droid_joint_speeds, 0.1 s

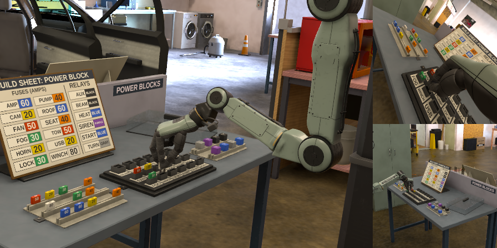R joints -1 -8 119 23 -70 -36, 515 103 73, 16 3 -99, 80 58 15, 0, tips 24 51 147, 33 59 150, 12 68 152, -13 51 67. Torso joints 780. Base. Camera -454 1342 613, 57 -78 -25, -80 -60 8

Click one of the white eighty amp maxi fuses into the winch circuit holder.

[0.20, 0.05, -0.09, 0.49, -0.17, -0.77, 1.00, 0.000, 0.000, 0.000, 0.000, 0.000, 0.000, 0.000, 0.000, 0.000, 0.000, 0.000, 0.000, 0.000, 0.000, 0.000, 0.00]
